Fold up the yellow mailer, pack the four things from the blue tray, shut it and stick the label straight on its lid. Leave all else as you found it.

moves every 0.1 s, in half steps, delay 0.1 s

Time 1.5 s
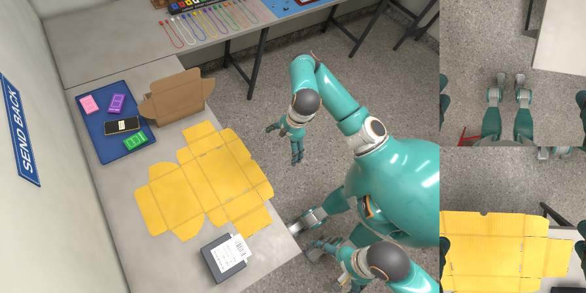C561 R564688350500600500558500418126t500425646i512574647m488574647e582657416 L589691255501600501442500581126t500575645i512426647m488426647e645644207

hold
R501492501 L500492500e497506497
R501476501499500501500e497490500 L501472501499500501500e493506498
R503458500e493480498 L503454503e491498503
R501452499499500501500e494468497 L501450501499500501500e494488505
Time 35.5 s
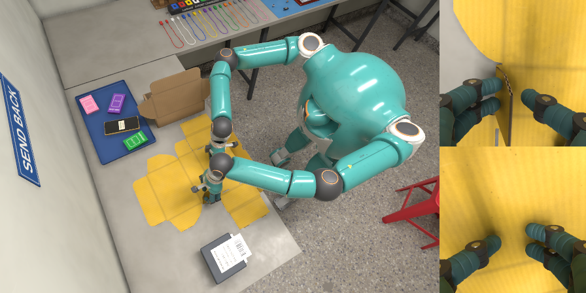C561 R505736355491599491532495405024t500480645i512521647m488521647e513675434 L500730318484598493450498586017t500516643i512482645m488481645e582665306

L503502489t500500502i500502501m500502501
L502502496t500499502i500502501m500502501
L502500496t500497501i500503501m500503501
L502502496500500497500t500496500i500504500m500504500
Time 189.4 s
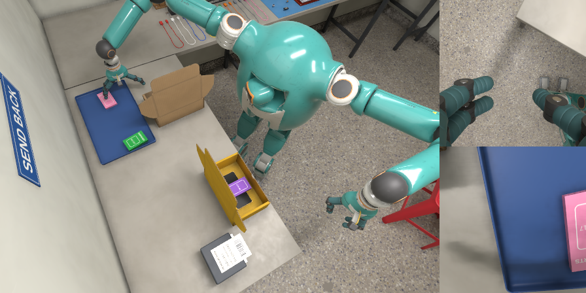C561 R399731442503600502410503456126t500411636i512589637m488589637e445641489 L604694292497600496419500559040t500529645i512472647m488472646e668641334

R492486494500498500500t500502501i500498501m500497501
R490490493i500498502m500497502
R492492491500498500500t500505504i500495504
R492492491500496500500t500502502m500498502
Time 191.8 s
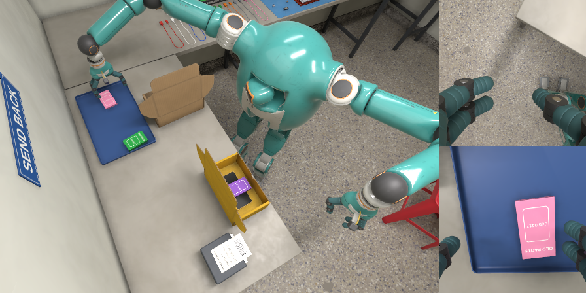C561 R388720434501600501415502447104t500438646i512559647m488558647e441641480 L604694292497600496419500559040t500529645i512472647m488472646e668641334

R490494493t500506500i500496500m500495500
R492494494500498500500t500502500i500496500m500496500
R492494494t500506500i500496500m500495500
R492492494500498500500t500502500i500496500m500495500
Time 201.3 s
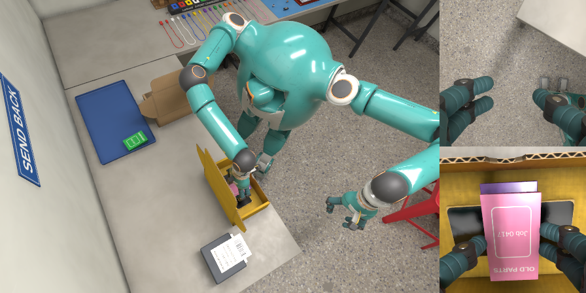C561 R527730327500600499549499413052t500465645i512534646m488534646e486650385 L604694292497600496419500559040t500529645i512472647m488472646e668641334

hold
R500500500
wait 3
Rt500503500i500498500m500497500
Rt500501500i500499500m500499500
Rt500499500i500501500m500501500
Rt500498500i500503500m500503500
Rt500496500i500504500m500504500
Rt500495500i500505500m500505500
hold
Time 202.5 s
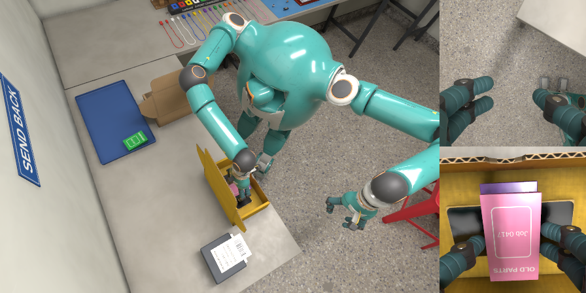C561 R527730327500600500549499413058t500462645i512537646m488537646e486650385 L604694292497600496419500559040t500529645i512472647m488472646e668641334

hold
hold
Rm500501500
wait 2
R500484500
R499446501
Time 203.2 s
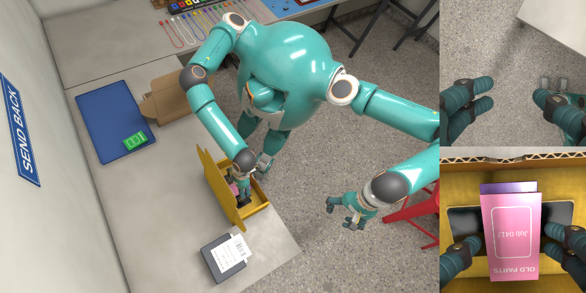C561 R527730327500600500549499413064t500459645i512540646m488540646e486649385 L604694292497600496419500559040t500529645i512472647m488472646e668641334

R494422514t500493500i500507500m500507500
R483430538t500486500i500514500m500514500
R473456564e449452539
R465478582i500508500e438458550
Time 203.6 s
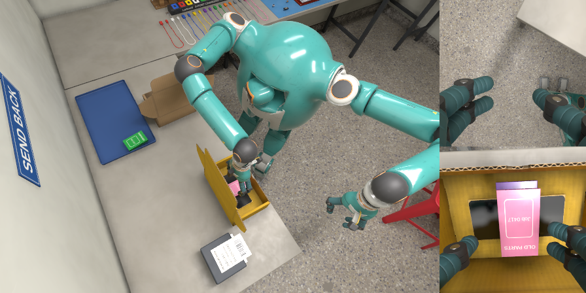C561 R525716332500600499549499413082t500450646i512549647m488549647e478639391 L604694292497600496419500559040t500529645i512472647m488472646e668641334

R459490594e432466559
R455496598503504500500e432474564
R450490596503510500500e436476569
R445488590500520500500e440476576
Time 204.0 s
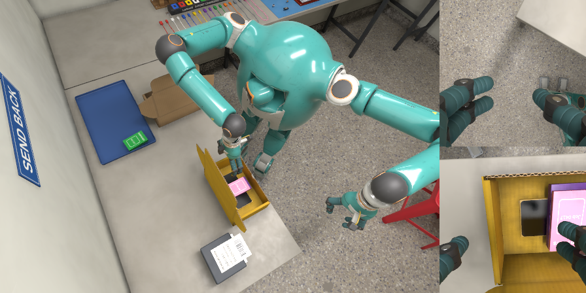C561 R515714352500600499547499412092t500445645i512554646m488554646e463633405 L604694292497600496419500559040t500529645i512472647m488472646e668641334

R439486584500528500500e444474583
R434480581501532499500
R431482579503536500500
R427484568503538500500
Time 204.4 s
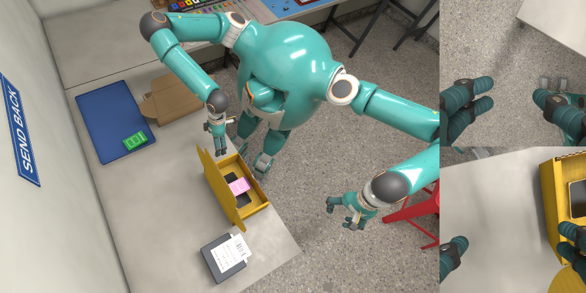C561 R502710371500600499528499404092t500445645i512554646m488554646e451628425 L604694292497600496419500559040t500529645i512472647m488472646e668641334

R425484554503538500500
R421488539503538500500e475496578
R416490521500536500500e484496567
R409490500500536500500
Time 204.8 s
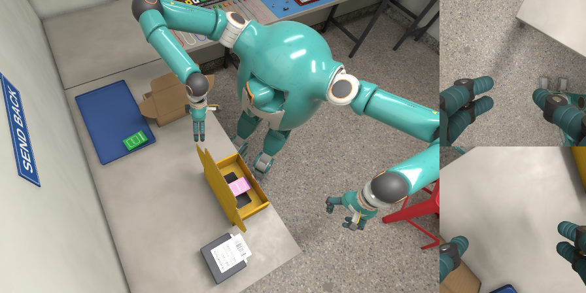C561 R485707381500600500499500400092t500445645i512554646m488554646e445627442 L604694292497600496419500559040t500529645i512472647m488472646e668641334

R407492483501538501500
R403496470501538501500
R401500464501538501500t500495500i500506500m500505500
R398502467500538503500m500506500
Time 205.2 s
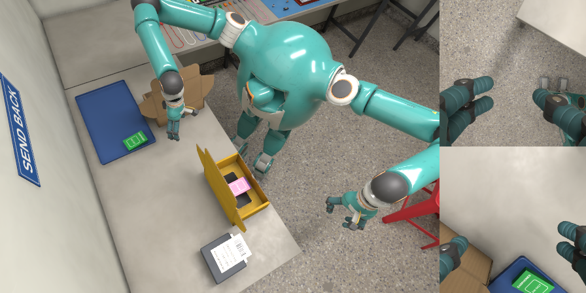C561 R465706377500600500471500404092t500445645i512554647m488554646e443630445 L604694292497600496419500559040t500529645i512472647m488472646e668641334

R398502470499536501500e499508490
R396504477499536501500t500498500m500502500
R397508481499536501500
R400516487501538501500
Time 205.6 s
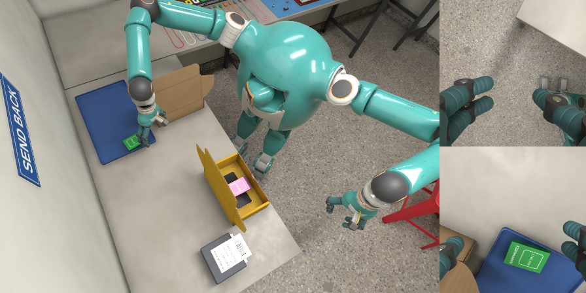C561 R442707371500600500446500416102t500440646i512559647m488559646e443633443 L604694292497600496419500559040t500529645i512472647m488472646e668641334

R411522499501538501500
R436540522499536501500
R458546534499532501500
R481528521
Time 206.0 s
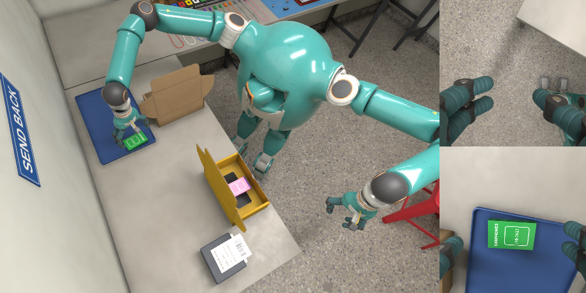C561 R426713372500600500425500434103t500440646i512559647m488559646e441638443 L604694292497600496419500559040t500529645i512472647m488472646e668641334

R494508505
hold
hold
R494532511i500499500e497508503
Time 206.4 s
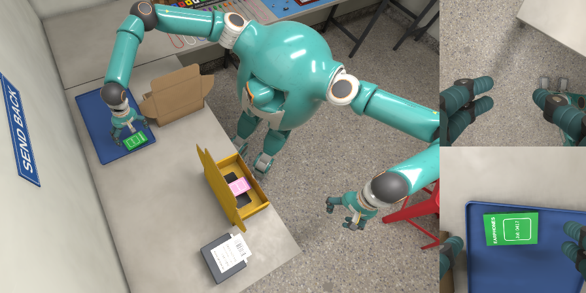C561 R424715374500600500422500437103t500440646i512559647m488559646e441639444 L604694292497600496419500559040t500529645i512472647m488472646e668641334

R488564522500502500500e494518505
R487572521
R490562512
R496554507
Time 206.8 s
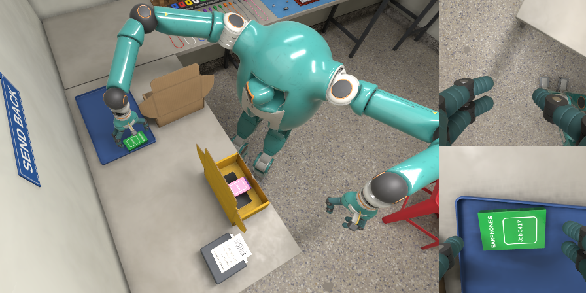C561 R422727377500600500422500438102t500440646i512559647m488559646e439643444 L604694292497600496419500559040t500529645i512472647m488472646e668641334

R500546503
R500526500
R500508500
hold
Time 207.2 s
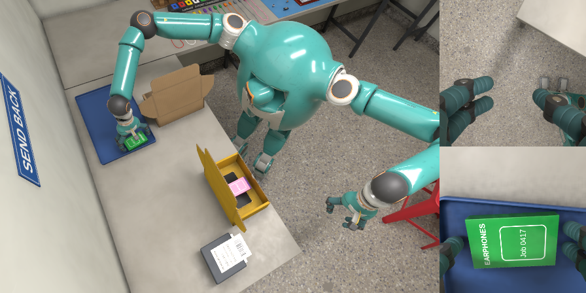C561 R421735378500600500422500438102t500440646i512559646m488559646e439647444 L604694292497600496419500559040t500529645i512472647m488472646e668641334

Rt500504500i500495500m500495500
Rt500512500i500488500m500488500
Ri500488500m500488500
Rt500509500i500495500m500495500
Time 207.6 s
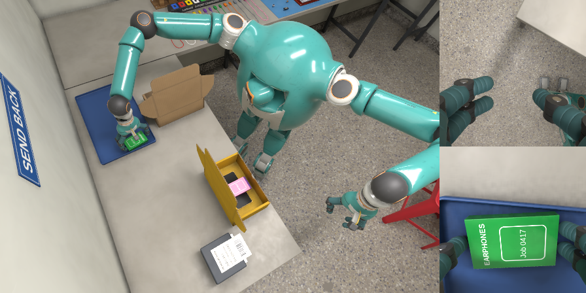C561 R421735378500600500422500438087t500447646i512551646m488551646e439646444 L604694292497600496419500559040t500529645i512472647m488472646e668641334

Rt500496500i500499500m500499500
Rt500499501i500496501m500497501
Rt500501501m500495501
Rt500507500i500494500m500493500
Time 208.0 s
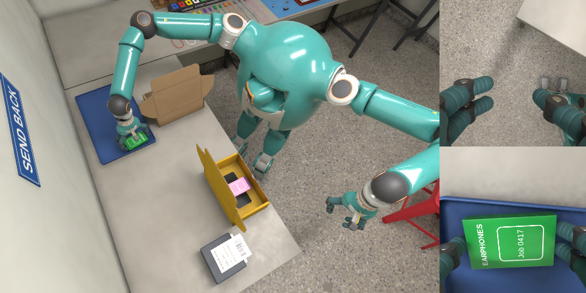C561 R421735378500600500422500438087t500445646i512549647m488549647e439646444 L604694292497600496419500559040t500529645i512472647m488472646e668641334

hold
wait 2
R502468496500498500500
R505434490500492500500
R514416474499482501500e509462495
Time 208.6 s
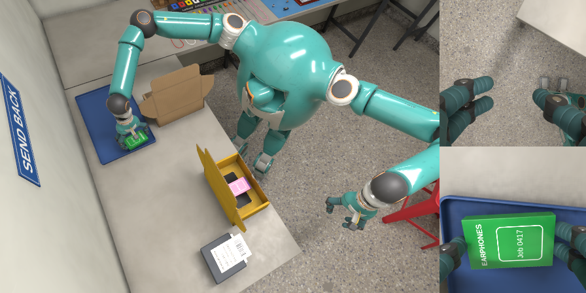C561 R422728377500600500423500436086t500446646i512548647m488548647e439644444 L603694292497600496419500559040t500529645i512472647m488472646e668641334

R527422464500472500500e512464481
R546432465500466500500
R566444477500464500500
R584460490501464499500
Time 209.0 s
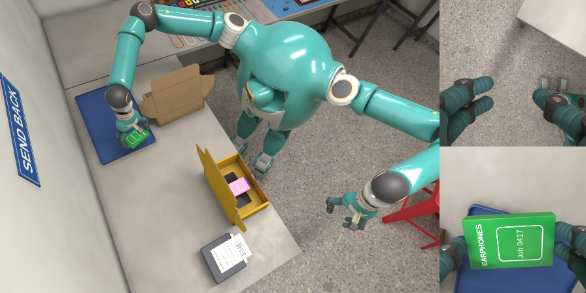C561 R431714370500600499441499419086t500446646i512548647m488548647e442637442 L604694292497600496419500559040t500529645i512472647m488472646e668641334

R593470500501464499500
R600478507500464500500
R603484510500464500500e508474503
R603490513500464500500
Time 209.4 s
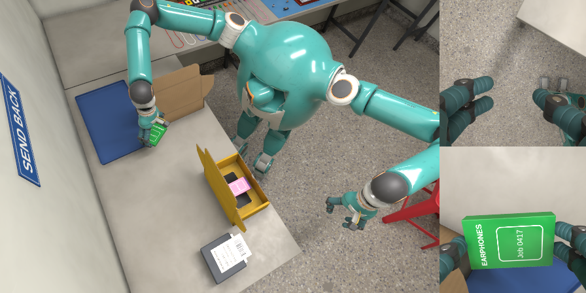C561 R453708372499600500465499406086t500446646i512548647m488548647e443632444 L604694292497600496419500559040t500529645i512472647m488472646e668641334

R606496516501462499500
R604500520501462499500
R603504522500464497500
R601508517500464497500
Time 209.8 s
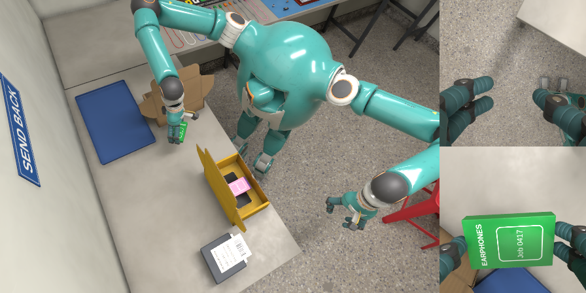C561 R475708376499600500492500400086t500446646i512548647m488548647e444629441 L604694292497600496419500559040t500529645i512472647m488472646e668641334

R599510509500464500500e517492454
R595510493500464500500e523490440
R588510477501464499500e528494430
R583512457501464499500e535502418
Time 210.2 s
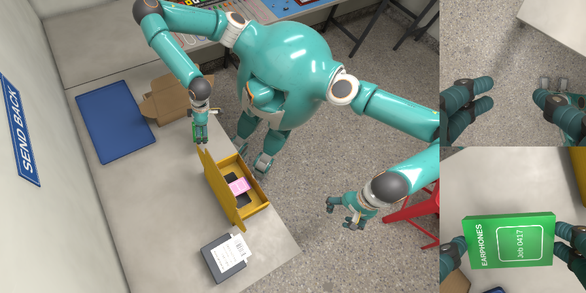C561 R496711376499600500520500402086t500446646i512548647m488548647e449628428 L604694292497600496419500559040t500529645i512472647m488472646e668641334

R577510442499464499500
R570512429499468499500
R563510418500472500500
R557506411500480500500
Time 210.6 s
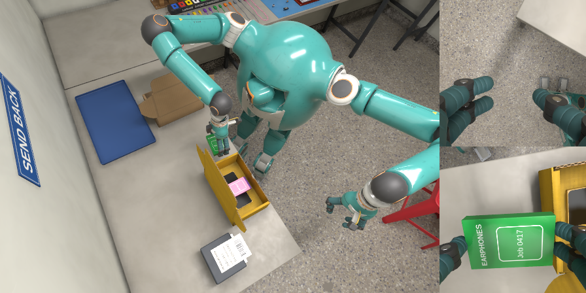C561 R511713361500600500543500410086t500446646i512548647m488548647e460631409 L604694292498600496419500559040t500529645i512472647m488472646e668641334

R551504408500486500500e562518428
R545504405499492499500e564518434
R541502404499496499500
R537506408
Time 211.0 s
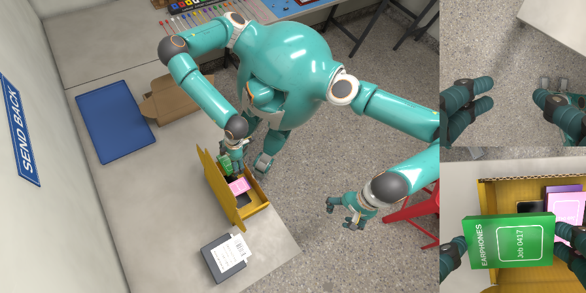C561 R522714340500600500549500413086t500446646i512548647m488548647e474636395 L604694292498600496419500559040t500529645i512472647m488472646e668641334

R531514416499500501500
R522542441
R512566466e530544477
R503564486e513534488
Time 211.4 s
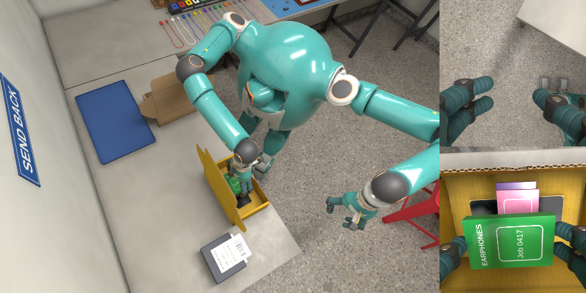C561 R527722327500600501549501413086t500446646i512548647m488548647e485645386 L604694292497600496419500559040t500529645i512472647m488472646e668641334

R499544496
R499524501
R500506500
hold
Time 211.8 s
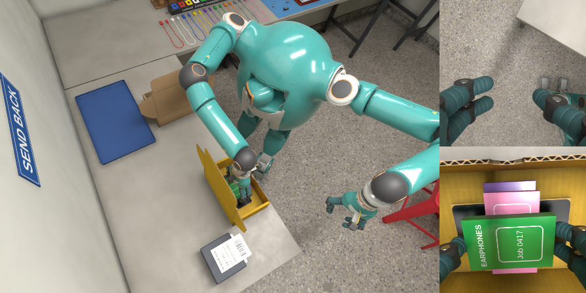C561 R527728327500600500549500413086t500445645i512548646m488548646e486648385 L604694292497600496419500559040t500529645i512472647m488472646e668641334

hold
Rt500503500i500498500m500498500
Rt500501500i500501500m500501500
Rt500499500i500502500m500502500
Rt500497500i500503500m500503500
Rt500496500i500504500m500504500
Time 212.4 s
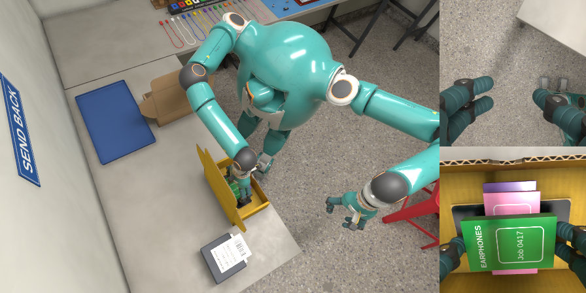C561 R527728327500600500549500413089t500444645i512550646m488550646e486649385 L604694292497600496419500559040t500529645i512472647m488472646e668641334

Rt500495500i500507500m500507500
Rt500499500
Rt500501500
Ri500501500m500501500
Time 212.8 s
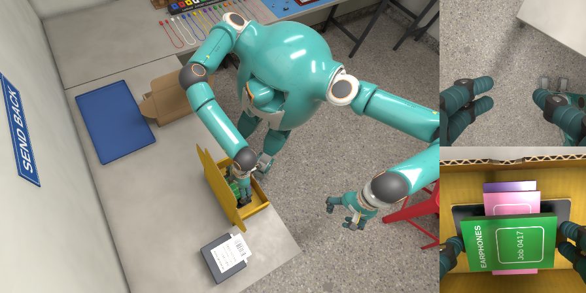C561 R527728327500600500549500413098t500442645i512557647m488557647e486649385 L604694292497600496419500559040t500529645i512472647m488472646e668641334

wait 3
R499478501500498500500
R500442503
R497422511500492500500t500509500i500491500m500491500
R494430525500484500500t500513500i500488500m500488500e480452522
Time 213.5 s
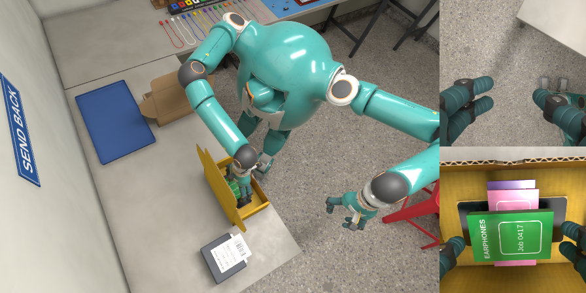C561 R527720327500600500551500414097t500442645i512556647m488556647e484643387 L604694292497600496419500559040t500529645i512472647m488472646e668641334

R488440536500476500500i500488500m500488500
R486450546500470500500t500507500i500488500m500488500
R484456550501468499500i500488500m500488500
R484456550503466500500t500504500i500488500m500488500
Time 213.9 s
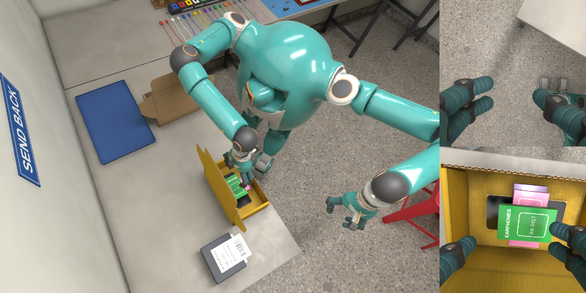C561 R524708336500600499566499425070t500455645i512542647m488542647e476635394 L604694292497600496419500559040t500529645i512472647m488472646e668641334

R484456550501466501500t500506500i500488500m500488500
R484456550500466500500t500510500i500495500m500495500
R483454552500466500500t500512500i500495500m500495500e469470540
R486456552503468500500t500511500i500496500m500496500
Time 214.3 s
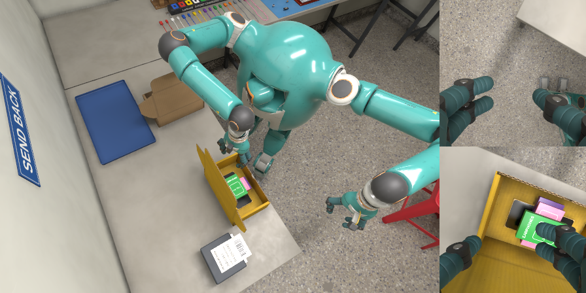C561 R520698347500600499583499445051t500462645i512531647m488531647e469629402 L604694292497600496419500559040t500529645i512472647m488472646e668641334

R489466541503474500500t500502500i500495500m500495500
R494486520t500502500i500498500m500498500
Rt500503500i500498500m500498500
Rt500507499i500497499m500497499
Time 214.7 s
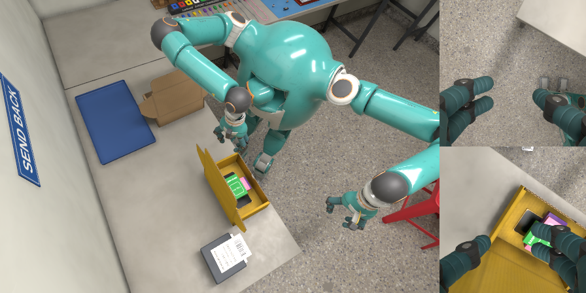C561 R518692354500600500591500458041t500469645i512526647m488526647e466627406 L604694292497600496419500559040t500529645i512472647m488472646e668641334

Rt500501500i500499500m500499500
Rt500501500i500501500m500501500
Rt500499500 B498504497
B497508494
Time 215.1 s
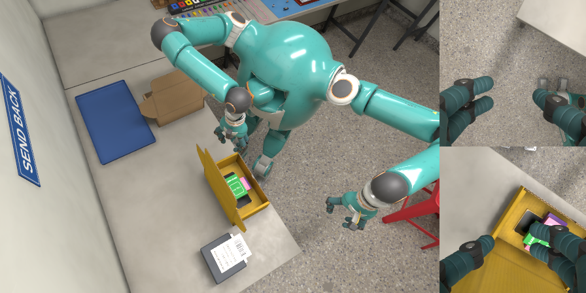C561 R518692354500600500590500457036t500472645i512526646m488525646e466627406 L604694292497600496419500559040t500529645i512472647m488472646e668641334

B495512490
Rm500501500 B494516488
B492520485
B491523482
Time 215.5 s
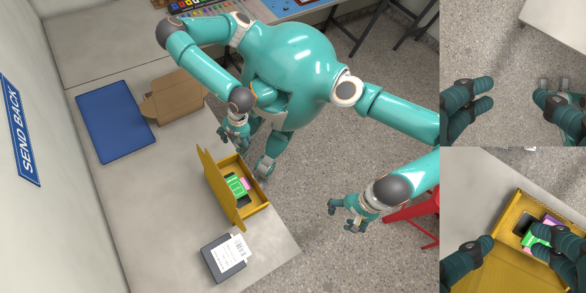C561 R522692354500600500589500454037t500472645i512526646m488527646e472627408 L605694290497600496421500561040t500529645i512472647m488472646e671641329

B489526479
B488529477
B488532476
B487534474
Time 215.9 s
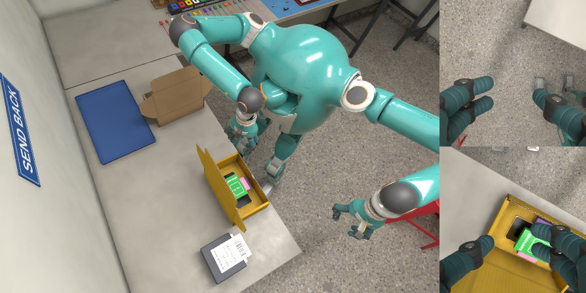C561 R529692354500600500586500449037t500472645i512526646m488527646e483627411 L608694285497600496425500566040t500529645i512472647m488472646e677641319

R500500497 B486536472
B485537471
B485538470
B485539470
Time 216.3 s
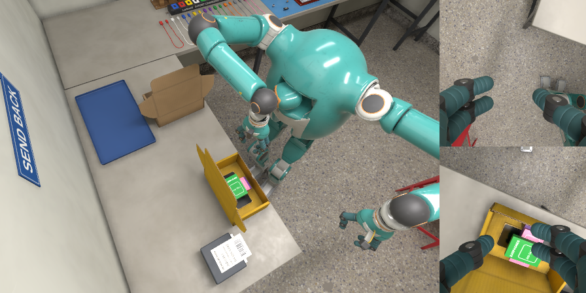C561 R539692354500600500581500442037t500472645i512526646m488527646e498627415 L612694278497600497431500572040t500529645i512472647m488472646e683641306

B485539470
B486538471
B486537471
B486536472
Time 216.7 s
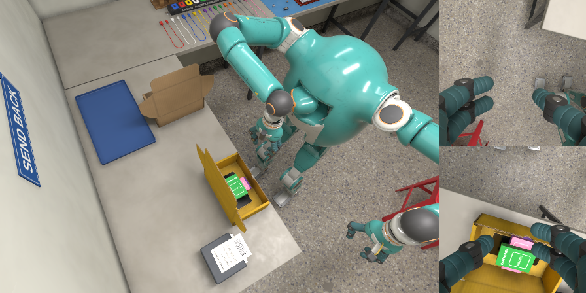C561 R549692352500600500576500434037t500472645i512526646m488527646e514627417 L615694270496600497438500578040t500529645i512472647m488472646e688641292

B486535473
B487533474
B488530476
B490527479
